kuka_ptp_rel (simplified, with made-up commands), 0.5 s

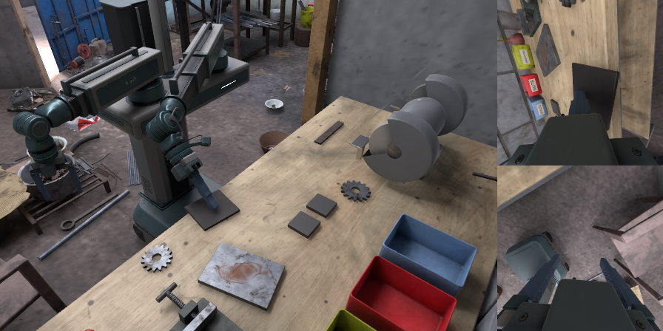R joints 78 8 8 0 -90 -47, 134 -577 840, 0 0 -100, -51 -86 0, 80. L joints -57 113 128 -43 -62 -27, 582 -382 923, 76 -6 -65, -65 6 -76, 0. Torso joints 589. Camera 1056 -807 1568, -50 59 -63, 77 64 0

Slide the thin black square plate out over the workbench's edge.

L: PTP_REL {A1 -1.50, A2 -12.2, A3 -12.4, A4 -0.74, A5 -0.93, A6 1.32}
